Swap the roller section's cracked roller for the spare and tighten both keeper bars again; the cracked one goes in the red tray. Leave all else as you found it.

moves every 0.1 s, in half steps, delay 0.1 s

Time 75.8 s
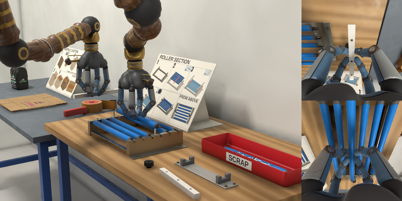C513 R483622709500600500402500521023t500478677i521501677m502521677r479499676e492517610 L435612767500600500402500522026t500522677i523500677m500477677r478500677e376556682

R499496496
hold
R500498497
R500508497500502500500
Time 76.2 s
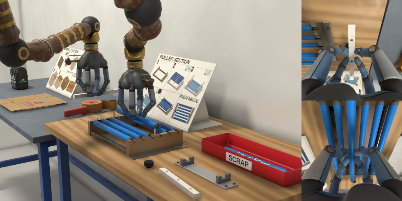C513 R483622708500600500402500522023t500478677i521501677m502521677r479499676e492517610 L435612768500600500402500522026t500522677i523500677m500477677r478500677e376556682

R500518497
R500522497500502500500
R500520497
R499516496
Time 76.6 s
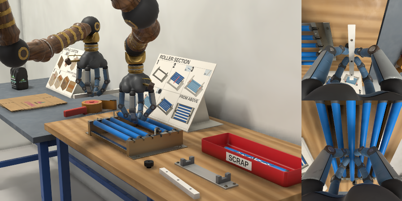C513 R483626709500600500403500523023t500478677i521501677m502521677r479499676e490518611 L435612768500600500402500522026t500522677i523500677m500477677r478500677e376556682

R499512496
R500510497
R499510496t501508496i490490494
R499504496501500499500t501508496
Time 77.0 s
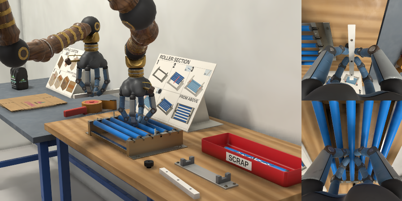C513 R483630709500600500403500523023t500478677i521501677m502521677r479499676e488519612 L435612767500600500402500522026t500522677i523500677m500477677r478500677e376556682

Rt501508496
Rt501508496
Rt501508496
Rt501506497i492493496m493493496r506504497
Rt500502499i497497499m497498499r502502499 Li493507496m493509495
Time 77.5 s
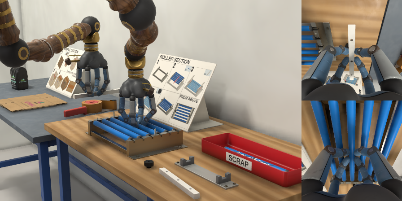C513 R483630708501600500403501523023t500478677i521501677m502521677r479499676e488520612 L435612767500600500402500522026t500522677i523500677m500477677r478500677e376556682

Rt500499500i501500500m500501500r499500500
Rt500499500m500502500r498500500
R497496497t500498500i502500500m500502500r498500500
R497486497t500498500i503499500m499503500r497500500
